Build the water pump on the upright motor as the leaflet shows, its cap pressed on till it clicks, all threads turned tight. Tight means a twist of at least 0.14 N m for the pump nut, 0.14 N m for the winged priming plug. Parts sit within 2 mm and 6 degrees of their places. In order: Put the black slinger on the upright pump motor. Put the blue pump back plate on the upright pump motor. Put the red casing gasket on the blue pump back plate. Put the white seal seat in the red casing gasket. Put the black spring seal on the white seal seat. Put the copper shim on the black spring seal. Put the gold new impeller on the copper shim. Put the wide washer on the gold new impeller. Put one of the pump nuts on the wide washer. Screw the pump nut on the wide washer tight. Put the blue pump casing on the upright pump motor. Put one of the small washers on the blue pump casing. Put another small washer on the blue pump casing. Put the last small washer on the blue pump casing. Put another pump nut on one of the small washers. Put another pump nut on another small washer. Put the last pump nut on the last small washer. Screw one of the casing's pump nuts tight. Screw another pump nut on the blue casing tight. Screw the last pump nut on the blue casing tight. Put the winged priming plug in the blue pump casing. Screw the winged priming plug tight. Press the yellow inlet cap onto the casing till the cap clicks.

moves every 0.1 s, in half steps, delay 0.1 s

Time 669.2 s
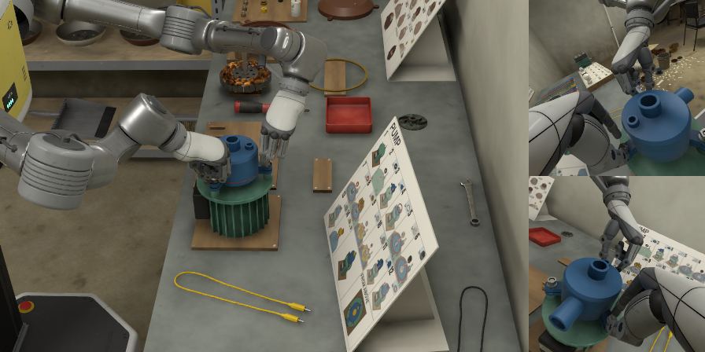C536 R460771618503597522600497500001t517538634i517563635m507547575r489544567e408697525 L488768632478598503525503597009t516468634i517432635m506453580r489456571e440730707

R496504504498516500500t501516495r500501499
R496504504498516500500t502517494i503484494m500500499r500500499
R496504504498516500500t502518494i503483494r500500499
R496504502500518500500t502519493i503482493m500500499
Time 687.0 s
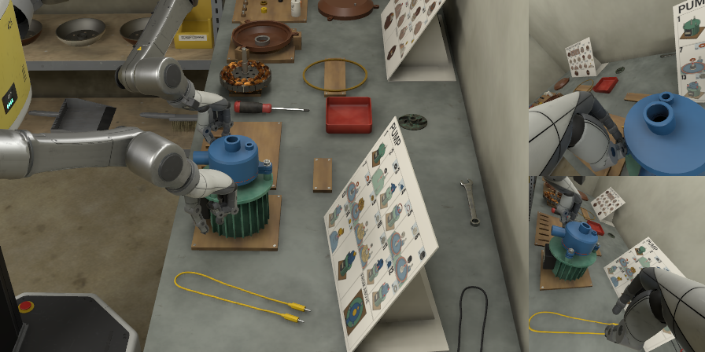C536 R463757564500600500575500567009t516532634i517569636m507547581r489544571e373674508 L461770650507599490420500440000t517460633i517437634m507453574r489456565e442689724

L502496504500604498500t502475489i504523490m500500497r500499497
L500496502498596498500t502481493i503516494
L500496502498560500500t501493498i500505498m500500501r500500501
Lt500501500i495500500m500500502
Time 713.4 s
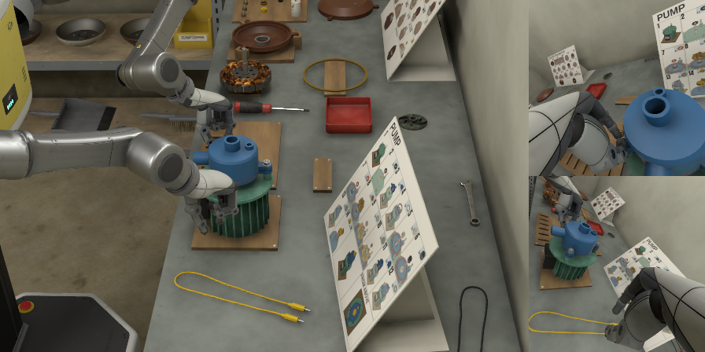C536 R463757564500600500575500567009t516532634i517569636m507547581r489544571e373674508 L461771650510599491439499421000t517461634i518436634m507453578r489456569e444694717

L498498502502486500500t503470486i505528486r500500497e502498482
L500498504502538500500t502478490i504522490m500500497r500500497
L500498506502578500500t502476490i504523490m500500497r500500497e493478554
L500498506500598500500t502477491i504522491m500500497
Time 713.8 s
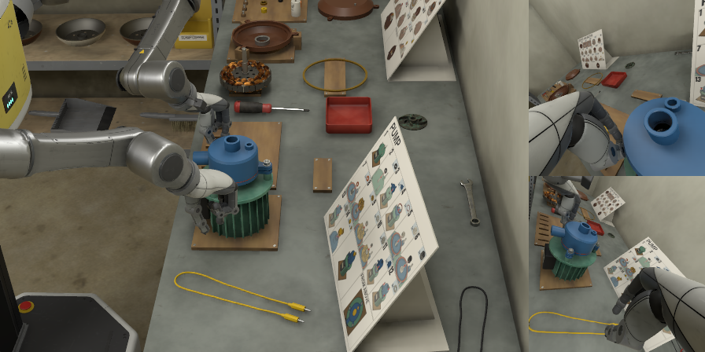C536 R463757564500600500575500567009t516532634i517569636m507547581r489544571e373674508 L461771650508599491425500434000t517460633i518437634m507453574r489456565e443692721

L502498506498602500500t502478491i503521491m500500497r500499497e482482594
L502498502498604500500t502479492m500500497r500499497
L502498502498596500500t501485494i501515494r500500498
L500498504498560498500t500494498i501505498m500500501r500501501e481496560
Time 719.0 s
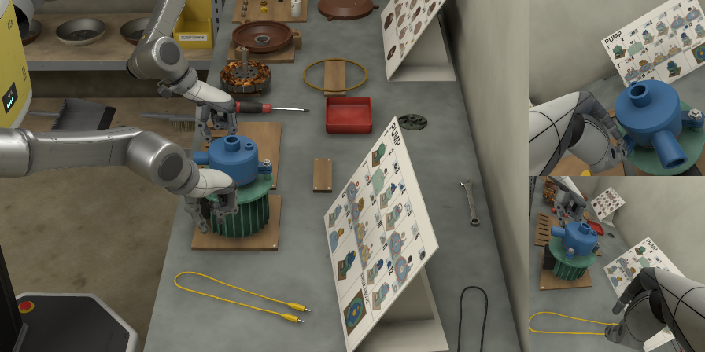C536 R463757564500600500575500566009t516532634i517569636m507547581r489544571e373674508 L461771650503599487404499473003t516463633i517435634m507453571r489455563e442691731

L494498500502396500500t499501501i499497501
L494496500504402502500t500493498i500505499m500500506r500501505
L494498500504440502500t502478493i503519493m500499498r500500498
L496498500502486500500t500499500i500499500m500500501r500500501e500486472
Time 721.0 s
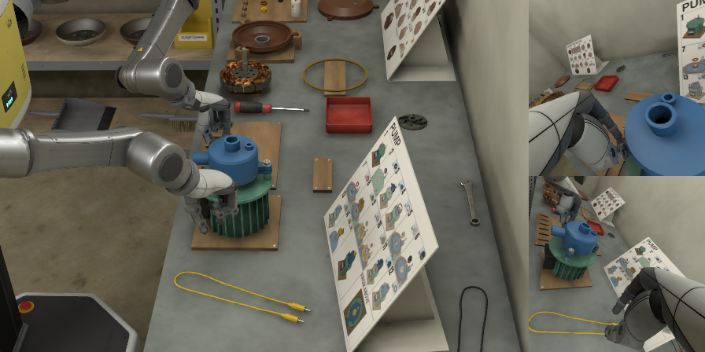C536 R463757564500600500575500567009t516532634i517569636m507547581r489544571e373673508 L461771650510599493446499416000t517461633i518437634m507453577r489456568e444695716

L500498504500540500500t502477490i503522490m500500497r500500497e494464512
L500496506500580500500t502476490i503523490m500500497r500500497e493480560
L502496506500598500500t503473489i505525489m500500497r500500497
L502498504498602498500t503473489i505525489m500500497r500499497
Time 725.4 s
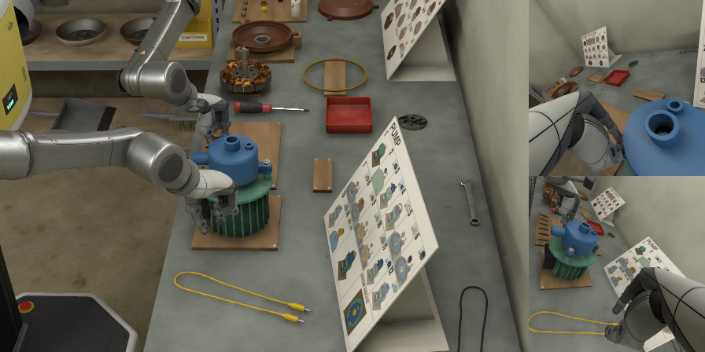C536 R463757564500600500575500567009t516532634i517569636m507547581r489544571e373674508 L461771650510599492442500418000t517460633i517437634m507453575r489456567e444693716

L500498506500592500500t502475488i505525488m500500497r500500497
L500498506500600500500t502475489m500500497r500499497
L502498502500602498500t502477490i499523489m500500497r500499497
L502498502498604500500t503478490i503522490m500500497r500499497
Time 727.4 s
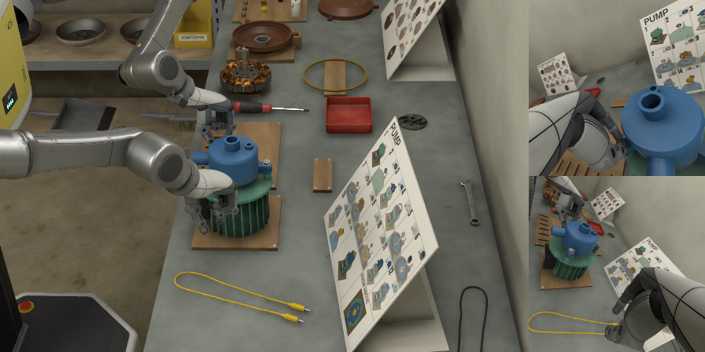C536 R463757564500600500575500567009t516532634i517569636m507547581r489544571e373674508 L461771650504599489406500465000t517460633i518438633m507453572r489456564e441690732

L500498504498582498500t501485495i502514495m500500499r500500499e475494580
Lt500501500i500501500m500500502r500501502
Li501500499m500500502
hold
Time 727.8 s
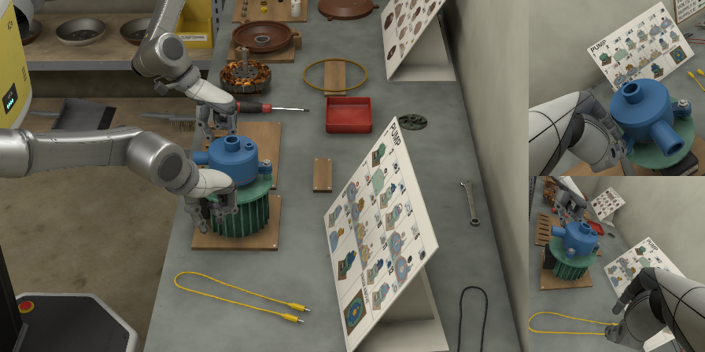C536 R463757564500600500575500566009t516532634i517569636m507547581r489544571e372674508 L461771650499599488400501509002t517462633i517436634m507453572r489456564e438688742

Lt500500499i500500499
hold
hold
Lt499500501i499497501m499500508r500500507
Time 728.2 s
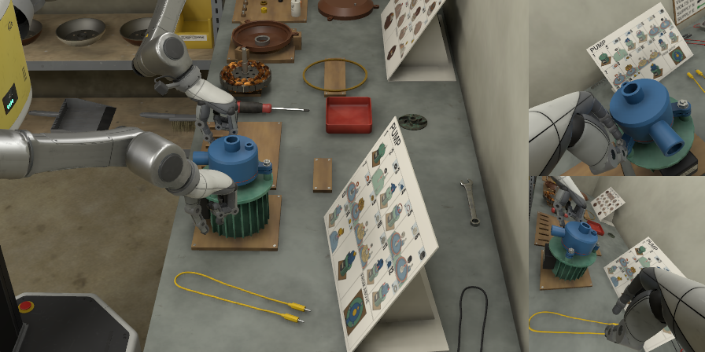C536 R463757564500600500575500567009t516532634i517569636m507547581r489544571e373674508 L461771650499599488400500509003t516463632i517435633m507453572r489456564e438689743

L496498502498476500500t500495500i500502500m500500505r500500504
L494498502496436496500t500489498i501508498m500499500r500499500
L494500500496406494500t499505501i499497501m500500502r500500502e529526416
L494500498496396492500t499508501i499495502m500500502e526524396
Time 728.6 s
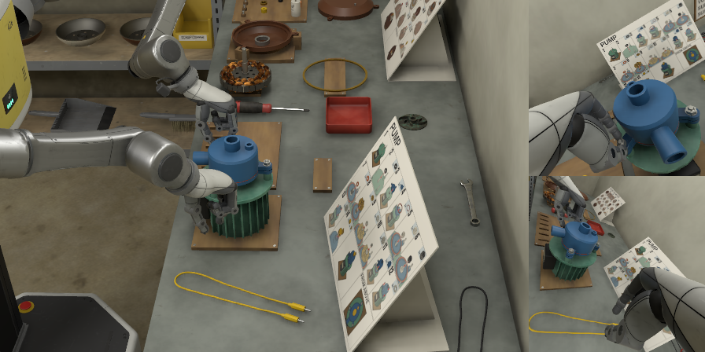C536 R463757564500600500575500567009t516532634i517569636m507547581r489544571e373674508 L461771650504599486402501480001t517461633i517436634m507453576r489456567e441692734

L492500498496406492500t499508501i499495502m500501504
L492500500498424494500t500503501m500500502
L494498500498438496500t500499500i500501500e509550450
L496500502498452498500e502590474
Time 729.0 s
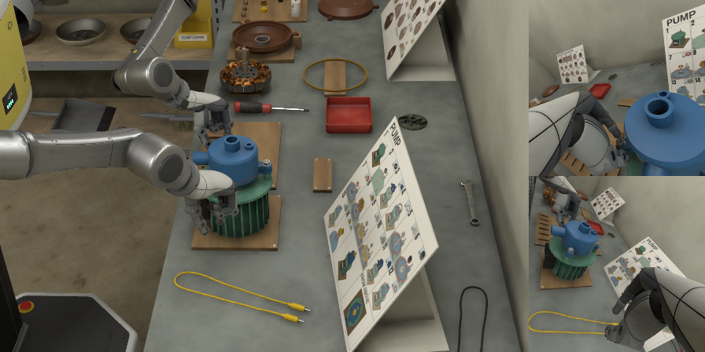C536 R463757564500600500575500567009t516532634i517569636m507547581r489544571e373674508 L461771650518598489436503423011t515469635i516430636m507453580r490457571e444699720

L498500502500472498500e498580488
hold
L500498502
hold
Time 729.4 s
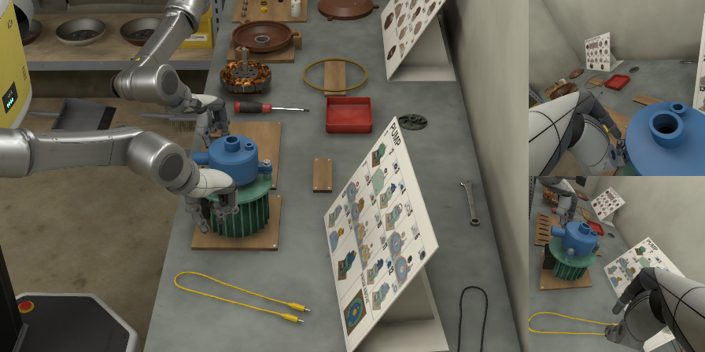C536 R463757564500600500575500567009t516532634i517569636m507547581r489544571e373673508 L461771650519598491446503416009t516468634i516431636m507453580r490457571e443709718

hold
L496498502500504500500
L496498502500506498500e502482498
L496498502500506498500e502480500
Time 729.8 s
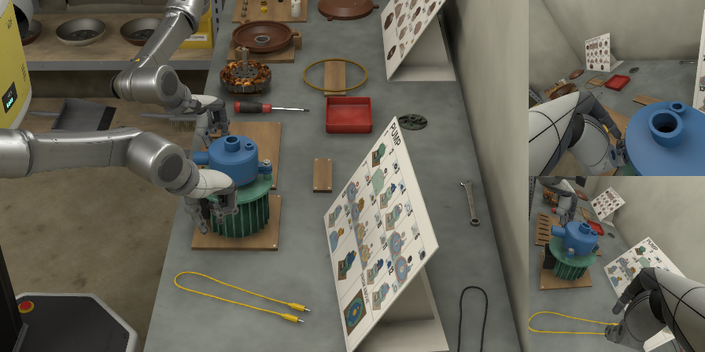C536 R463757564500600500575500567009t516532634i517569636m507547581r489544571e373674508 L461771650520598491444504417009t516468634i516431636m507453580r490457571e444708718

hold
hold
Li500502500
Lt501496500i501506500
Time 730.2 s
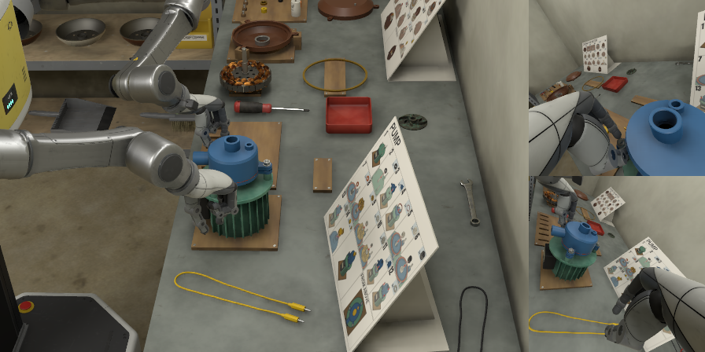C536 R463757564500600500575500567009t516532634i517569636m507547581r489544571e373674508 L461771650520598491443504418009t516468634i516432636m507453580r490457571e444707718

Li501506500
Lt501496500i501507500
Lt500499500i500504499
Lt500493498i501509497m500500499r500500499
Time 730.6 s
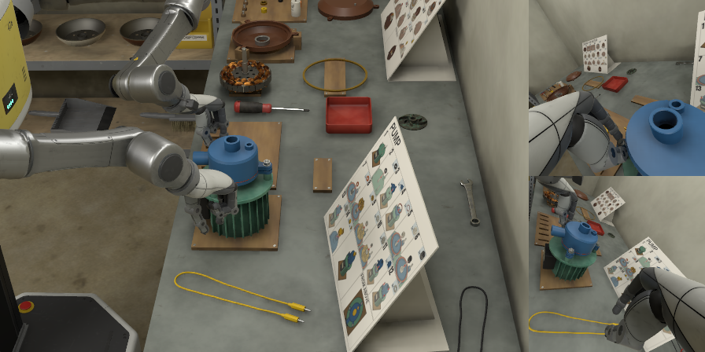C536 R463757564500600500575500567009t516532634i517569636m507547581r489544571e373674508 L461771650520598491443504418003t516464634i517437636m507453580r490457571e444706719

Lt501491498i502511497m500500498r500500498
L498500500t501492498m500500497
Lt500492498r500500498
L498502500t500492498i501511496m500500498
L498504500t500491497i501513495r500499498
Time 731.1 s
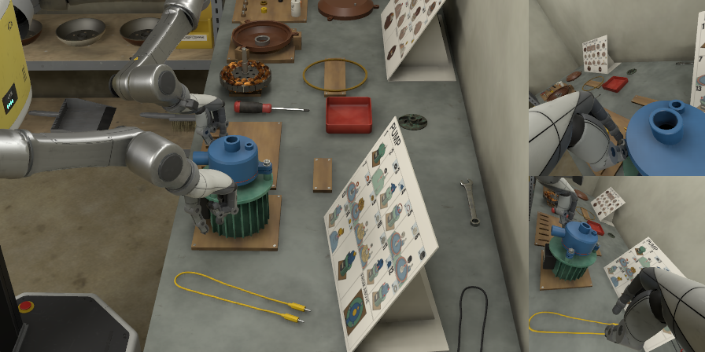C536 R463757564500600500575500567009t516532634i517569636m507547581r489544571e373674508 L461771650520598491443504418001t516462634i517438636m507453576r490456567e444707718

Lt501490497i502514495m500500498
Lt501488496i503514495
L498504500498510500500t501487496i503516494r500500499e500488504
L498504502500522500500t501486496i503517494m500500499e500466510
L498502502500528500500t501486495i503519493e500464516
L498502502500530502500t501485495m500500499r500500499
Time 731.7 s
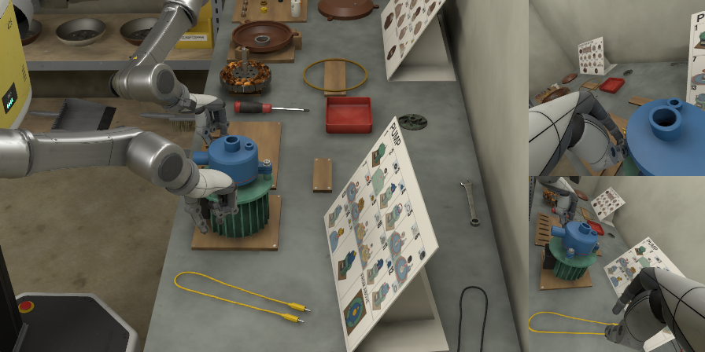C536 R463757564500600500575500567009t516532634i517569636m507547581r489544571e373674508 L461771650519598489436504424000t517462634i518437636m507453575r490456566e444701720

L498502502500530502500t501484495i502521492
L500502502498530500500t501484494i502522491m500500499
L498502502498532500500t501482494i503523491r500500499
L498502502500532500500t501481493i504524490m500500499
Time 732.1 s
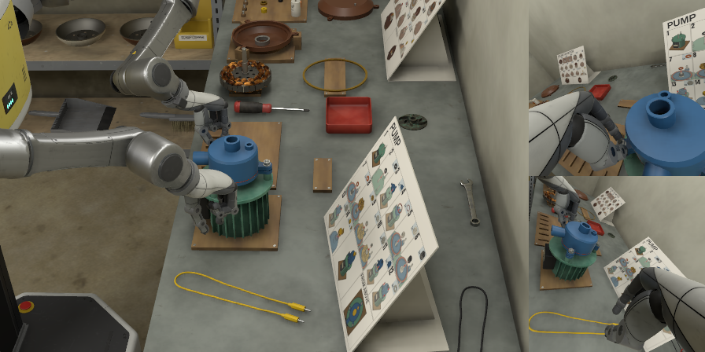C536 R463757564500600500575500567009t516532634i517569636m507547581r489544571e373674508 L461771650516598485421504439000t517461634i517437636m507453574r490456566e443699727

L498504502500532500500t502480492i505525489e495506536
L500504502500530500500t502479492i504527488m500500499r500499499
L500502500500530500500t502479492i502527487m500499499
L498502502498530500500t502477491i505528487m500499499
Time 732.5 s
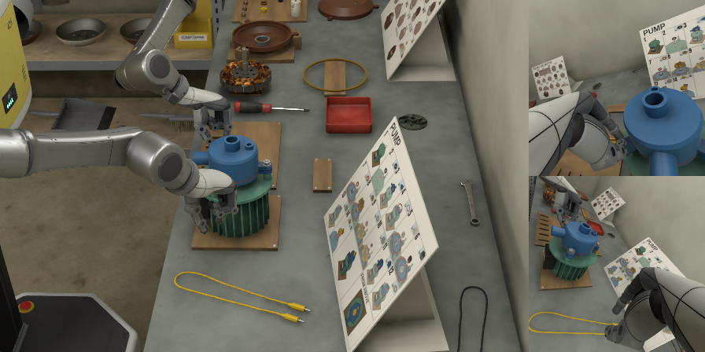C536 R463757564500600500575500567009t516532634i517569636m507547581r489544571e373674508 L461771650512598482409504460000t517461634i517438636m507453573r490455564e442699733

L498504502498532500500t502476490m500500499
L498504502500532500500t503475490i506529486m500500499r500500499
L498502502500532500500t503474489i506530485
L498502502498532502500t503473488i506531484m500500499e487492532
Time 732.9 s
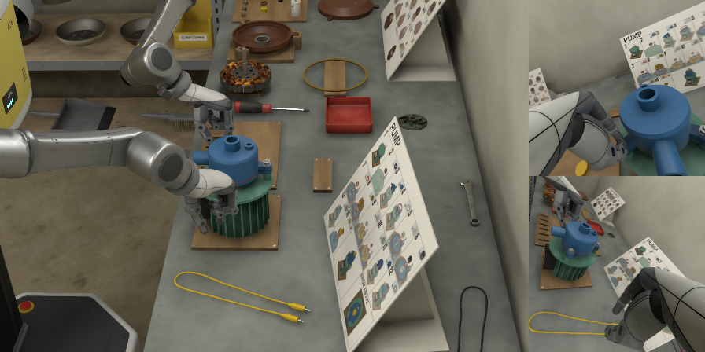C536 R463757564500600500575500567009t516532634i517569636m507547581r489544571e373674508 L461771650508598480402504481000t517461634i517438636m507452572r490455563e439698740

L498502502498532502500t503472488i507532484m500500499r499500499
L498502502500530500500t503470487i507533483
L496502502500522500500t503469486i507534482m500500499
Lt503471487i506531484
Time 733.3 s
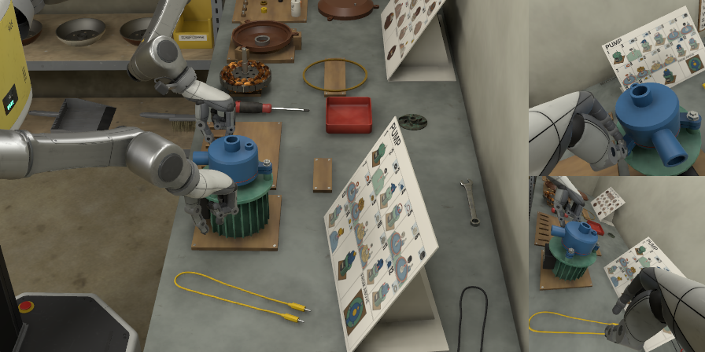C536 R463757564500600500575500567009t516532634i517569636m507547581r489544571e372674508 L461771650504598479400504499000t517462634i517438636m507452571r489455562e437696746

Lt501486496i503515495
Lt500501500i499500500m500500501
Li500499500
Lt500501500
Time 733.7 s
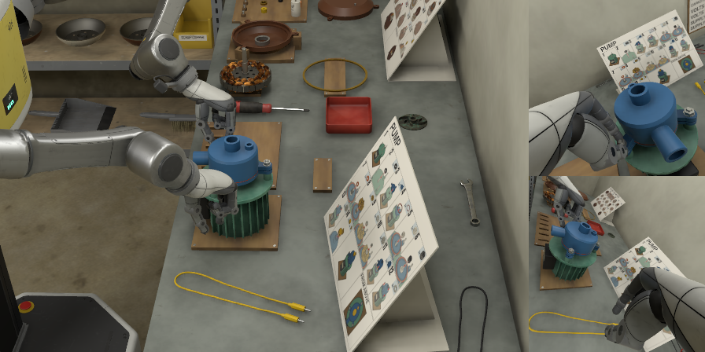C536 R463757564500600500575500567009t516532634i517569636m507547581r489544571e372674508 L461771650504598479400504501002t516463634i517436636m507452571r489455562e437696747

Lt500501500
Lt500502500i500500499
Lt499506500i499495499m500500501r500500502
Lt499506500i499494499m500500502r501501505
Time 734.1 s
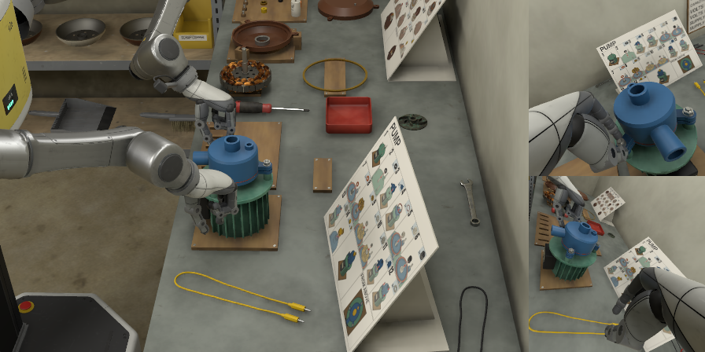C536 R463757564500600500575500567009t516532634i517569636m507547581r489544571e372674508 L461771650503598479400504501008t516467634i517433635m507452572r489455564e437696747

Lt499504500m499499504r501501506
Lt500499500m499499504r500501505
L498496502i500501500m500500502r500501504
L500494502m500500502
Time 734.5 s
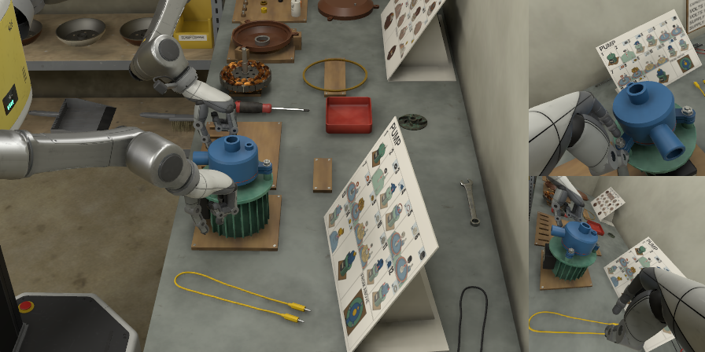C536 R463757564500600500575500567009t516532634i517569636m507547581r489544571e372674508 L461771650503598479400503501011t516468634i516430635m507452576r489457570e437696747

L500494502m500500502
L498496502m500500502
Lm500500502
hold
Lm500501502
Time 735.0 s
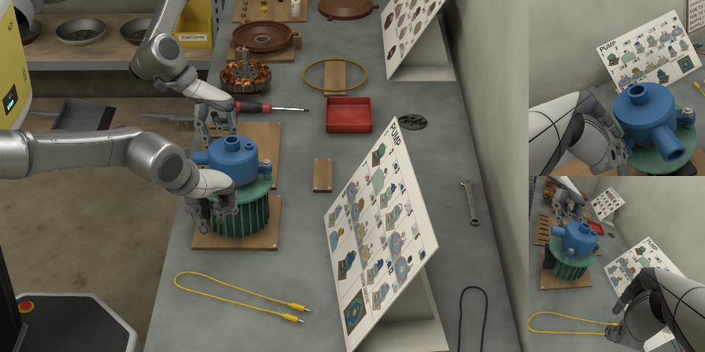C536 R463757564500600500575500567009t516532634i517569636m507547581r489544571e372674508 L461771650503598479400503501010t516467634i516431635m507452578r489457571e437696747

L498500502500478500500
L496500502498448500500e519512444
L494500500498450500500
L496500500500474498500i500499500
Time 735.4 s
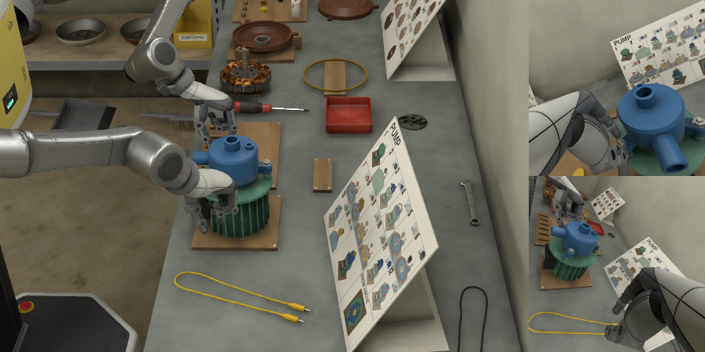C536 R463757564500600500575500567009t516532634i517569636m507547581r489544571e373674508 L461771650508597479403503476009t516467634i516431635m507453580r489457571e440697740

Lt500497500i500503500
Lt500496500
Lt500496500i500504500
Lt501496500i501504500
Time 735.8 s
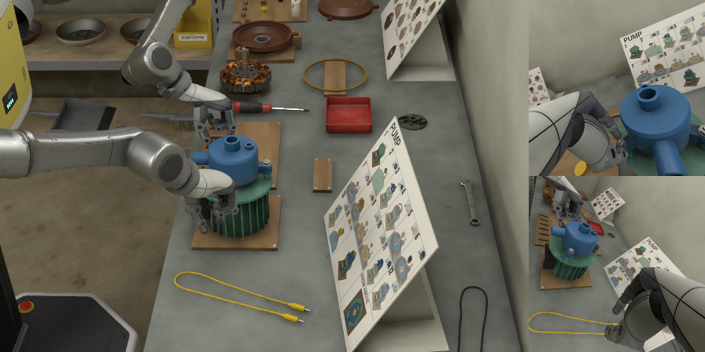C536 R463757564500600500575500567009t516532634i517569636m507547581r489544571e373674508 L461771650510597479404504473005t516464634i517434635m507453580r489457571e440698738

Lt500501500i501504500
Li500502500
Lt501492498i501506498
Lt501492498m500500498r500500499
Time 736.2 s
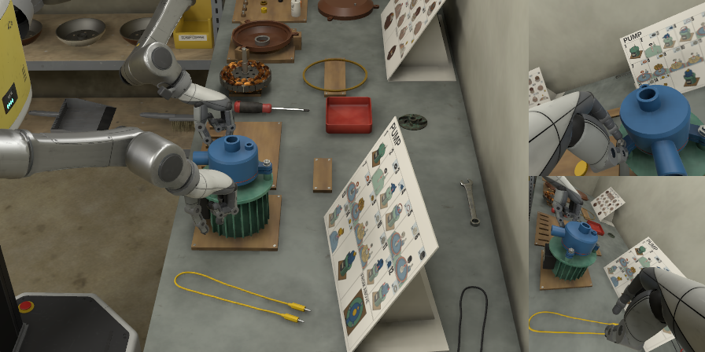C536 R463757564500600500575500567009t516532634i517569636m507547581r489544571e373674508 L461771650510597480404504473003t516464634i517436635m507453580r489457571e440698738

Lt501492498i501506498r500499498
L498500500t500494498m500500498
L498502500t500493498i501508498m500500498r500500498
L498502502t500492498i501509497r500500498
L498502502t500491498i501510497m500500498
Lt501489497i502511496
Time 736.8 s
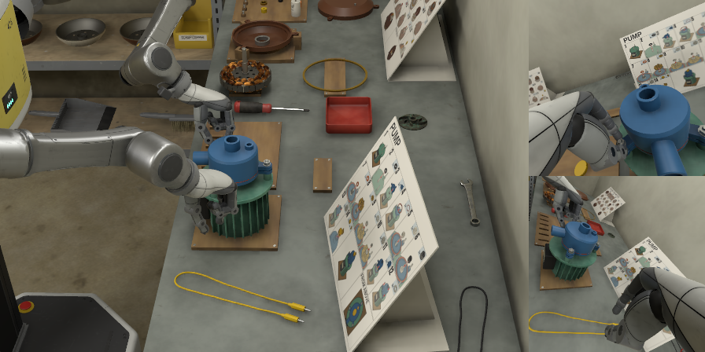C536 R463757564500600500575500567009t516532634i517569636m507547581r489544571e373674508 L461771650510597480404504473000t517461634i517437635m507452576r489456567e440698738

L498502502500504500500t501488496i502512496m500500498r500500499
L498502502500510500500t501487496i503514495
L498504502500514500500t501486496i502515495r500500499
L498502502500516500500t501485495i503516494m500500499
L500502502500516500500t501484495i502517494r500499499
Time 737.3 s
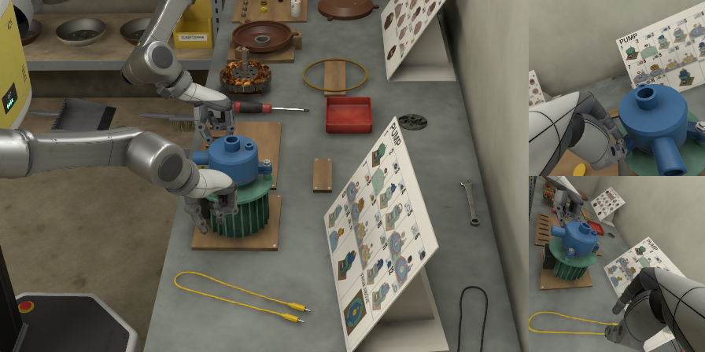C536 R463757564500600500575500567009t516532634i517569636m507547581r489544571e373674508 L461771650508597479402504480000t517461634i517437635m507452575r489456566e439698741

L500504502500516500500t501483494i503518493m500500499
L500502502500514500500t501482493i503519492r500500499
L498504502500514500500t501481493i503520492m500500499r500500499
L498504502500516500500t502480492i504521491
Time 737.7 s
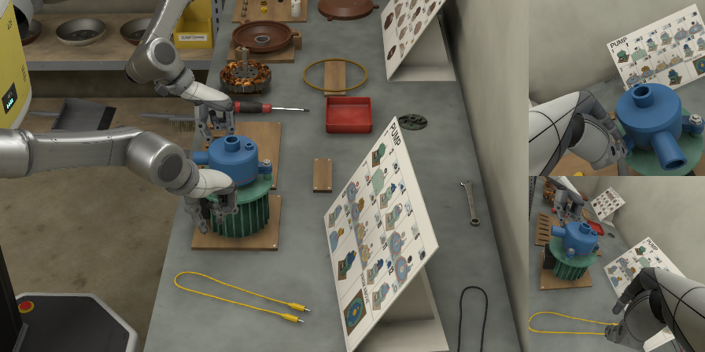C536 R463757564500600500575500567009t516532634i517569636m507547581r489544571e373674508 L461771650506597478400504492000t517461634i517437635m507452573r489455565e438697744

L498502502500516502500t501479492i504522491m500500499r500500499e494492514
L500502502500516502500t501478491i504523490m500500499
L500502502500516500500t502477490i505524489
L498504502500516500500t502475490i503525488m500500499r500499499
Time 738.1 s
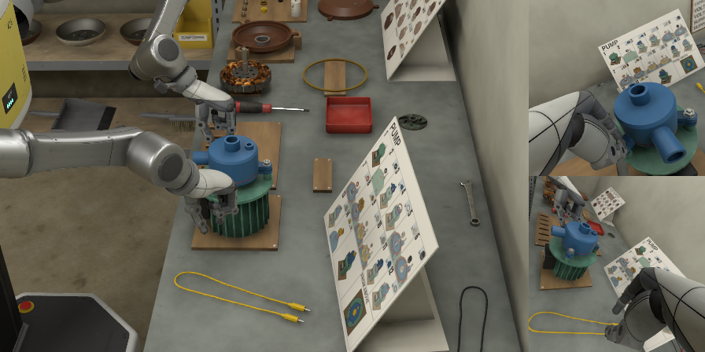C536 R463757564500600500575500567009t516532634i517569636m507547581r489544571e373674508 L461771651503598478400504502001t517462634i521436636m507452572r489455564e437696747

L498504500500516500500t503473489i501527487m500500499
L498504504500516500500t502473489i505527488m500500499
L498504504500516500500t503472488i506528487m500500499r500500499
L498504504500512502500t503471487i506529486m500500499
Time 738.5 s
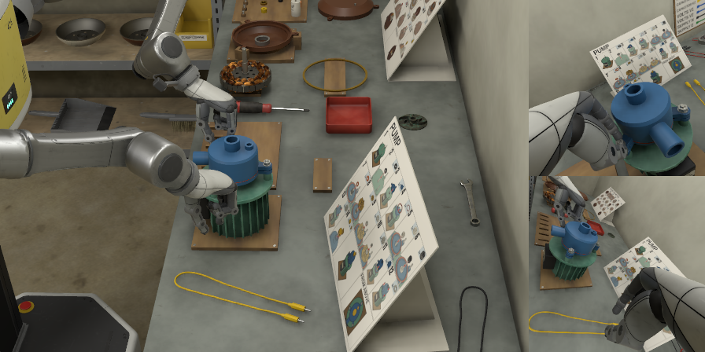C536 R463757564500600500575500567009t516532634i517569636m507547581r489544571e373674508 L461771650502598478401504512000t517461634i517437635m507452571r489454563e436696750

Lt502473488i505527487
Lt501487496i502513496
L498504502500502500500t500501500i500500501m500500501r500500501
Li500499500
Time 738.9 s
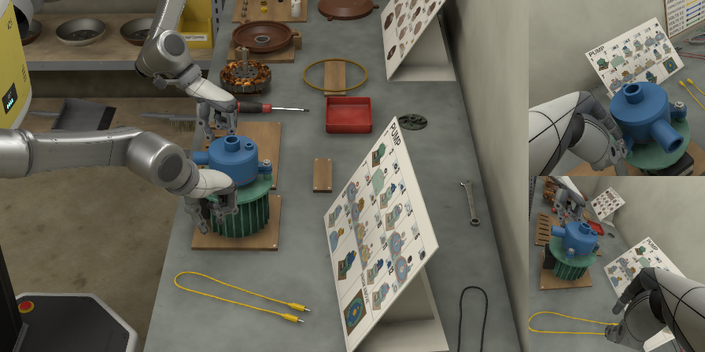C536 R463757564500600500575500567009t516532634i517569636m507547581r489544571e373674508 L461771650500598478401504515002t517462634i517436636m507452571r489455563e435695750

Lt500501500
Li500499499
Lt500502500i500498500
Lt499503500i499497500
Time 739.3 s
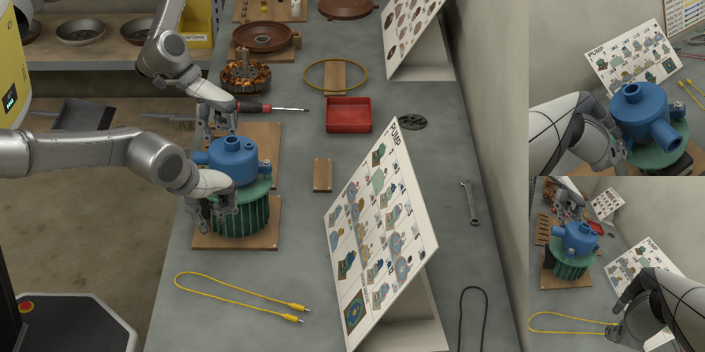C536 R463757564500600500575500567009t516532634i517569636m507547581r489544571e373674508 L461771650500598478401504516004t516463634i517434635m507452572r489455564e435695750

Lt499504500i499497500
Li499497500
hold
L498496502i500499500
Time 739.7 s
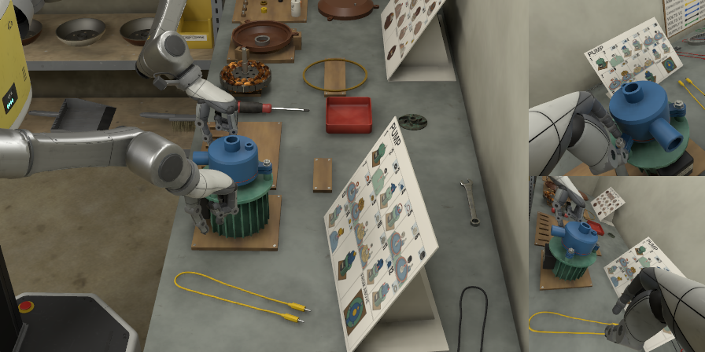C536 R463757564500600500575500567009t516532634i517569636m507547581r489544571e373674508 L461772650500598478401504516009t516467634i516431635m507452572r489455564e435696751

L498492502t500499500
Lt500501500i500499500m500501503r500501503
Lt500499500i500501500m499501508r500502508
Lt501494499i501505499m499501506r500502506
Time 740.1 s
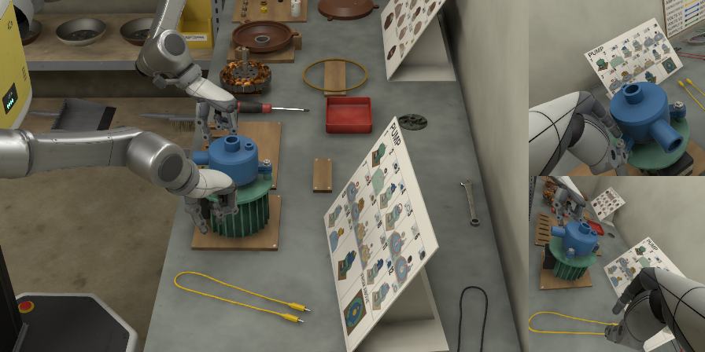C536 R463757564500600500575500567009t516532634i517569636m507547581r489544571e373674508 L461771650500598478401504516008t516467634i517431635m507453577r489456569e435695751

Lt500500501i500501500m499500505r500501504
Lt500502500
L496500502498470500500e512506472
L494500502498432500500
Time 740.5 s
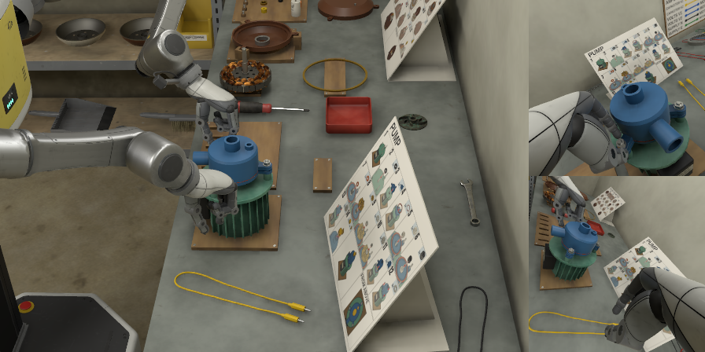C536 R463757564500600500575500567009t516532634i517569636m507547581r489544571e372674508 L461771651503597478400503501009t516467634i517431635m506453580r489457571e436695749

L492500500500436500500
L494498498502468500500i500499500
Lt501497500i500503500
hold
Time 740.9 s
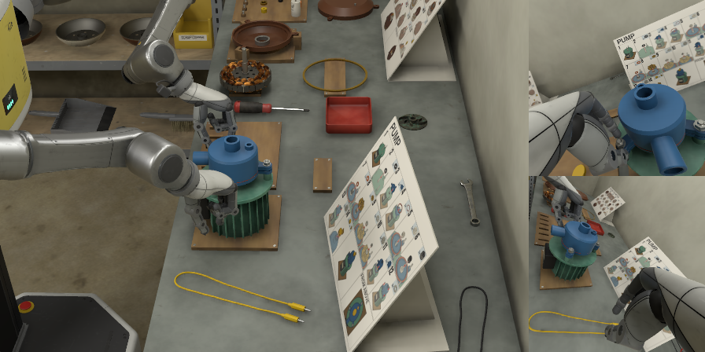C536 R463757564500600500575500567009t516532634i517569636m507547581r489544571e372674508 L461771650507597479402503479009t516467634i517431635m506453580r489457571e439698741

Lt501497500i500504500
Lt500497500i500504500
Li500504500
Lt501497501i500499500
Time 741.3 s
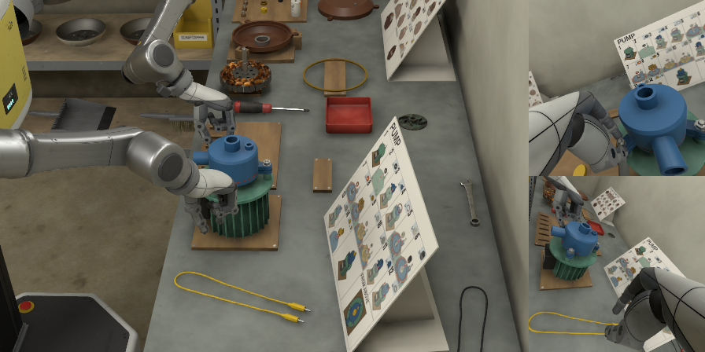C536 R463757564500600500575500567009t516532634i517569636m507547581r489544571e372674508 L461771650508598479402503479003t516463634i517435636m506453580r489457571e439698741

Li500499500
Lt500494498i501508497m500500499
L498500502t500495498i501510498m500500498r500499499
L498502502t500495498i501510498m500500497r500499498
L498502502t500493498i501510498r500499498
L496504502t501492498i502510497m500500498r500500498
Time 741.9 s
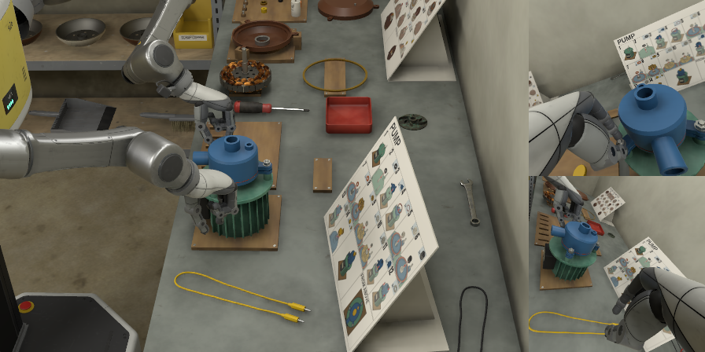C536 R463757564500600500575500567009t516532634i517569636m507547581r489544571e372674508 L461771650508598479402503479000t517462634i517437636m506453577r489456569e439698741

Lt501491497i502511496m500500498r500500498
Lt501490497i502512496
L498504502500504500500t501489496i502513495m500500498r500500498e500496502
L498504502500510500500t501488496i502515495
L498504502500514500500t501487495
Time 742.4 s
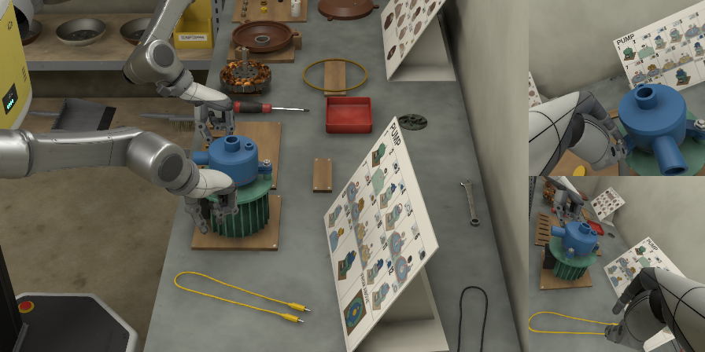C536 R463757564500600500575500567009t516532634i517569636m507547581r489544571e373674508 L461771650507598479402504482000t517461634i517437635m507453575r489456566e439697741

L496504502500514500500t501485495i503516494m500500499
L496504502500514500500t501484494i503517493r500500499
L498504502500516502500t501484495i503519493m500500499
L498502502500516502500t501482494i503520492m500500499r500499499
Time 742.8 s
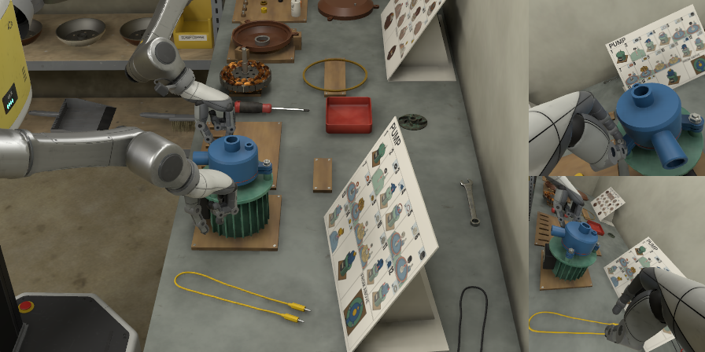C536 R463757564500600500575500567009t516532634i517569636m507547581r489544571e373674508 L461771650505598479400503494000t517461634i517437635m507453574r489456565e438697744

L498502502498514500500t502481493i504520492m500500498
L498504502498514500500t502480492i504522491
L498504502500516500500t502479492r500500499
L498502502500516500500t502478491i504524489
